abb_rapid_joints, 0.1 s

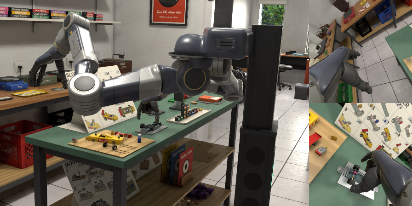R joints 94 60 -102 128 32 -72 46, 398 -296 64, 3 0 -100, 98 -17 3, 56, tips 15 -2 124, 15 95 125, 6 43 73, -10 40 63, -21 39 58. L joints 32 83 -53 86 51 -98 37, 585 176 276, 0 0 -100, -100 0 0, 96, tips 15 12 123, 21 -106 124, 4 -106 125, -13 -107 122, -28 -104 102. Torso joints 593. Base. Camera -180 1237 499, 33 -92 -21, -94 -34 4
T_ROB_R: MoveAbsJ [94.4,60.1,-101.7,128.0,32.2,-71.5,46.4], vmax, fine, tool0;
T_ROB_R: g_MoveTo 55.7;
T_ROB_R: Set_thumb [14.7,-1.6,124.2];
T_ROB_R: Set_index [15.1,94.7,125.1];
T_ROB_R: Set_middle [6.2,43.4,73.1];
T_ROB_R: Set_ring [-9.9,40.1,62.8];
T_ROB_R: Set_little [-21.3,38.9,57.6];
T_ROB_L: MoveAbsJ [32.2,82.8,-52.7,86.1,51.4,-98.4,37.0], vmax, fine, tool0;
T_ROB_L: g_MoveTo 96.0;
T_ROB_L: Set_thumb [15.1,12.0,123.1];
T_ROB_L: Set_index [21.1,-105.7,124.2];
T_ROB_L: Set_middle [4.0,-106.2,125.3];
T_ROB_L: Set_ring [-12.5,-106.9,121.5];
T_ROB_L: Set_little [-28.1,-104.4,102.2];
Set_torso [592.7];
Set_base [0.0,0.0,0.0];

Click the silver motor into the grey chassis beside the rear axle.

T_ROB_R: MoveAbsJ [94.3,60.1,-101.6,128.1,32.1,-71.7,46.5], vmax, fine, tool0;
T_ROB_R: g_MoveTo 56.3;
T_ROB_R: Set_thumb [14.7,-1.5,124.1];
T_ROB_R: Set_index [15.2,95.0,125.1];
T_ROB_R: Set_middle [6.1,43.4,74.3];
T_ROB_R: Set_ring [-9.9,40.1,64.4];
T_ROB_R: Set_little [-21.4,39.0,59.3];
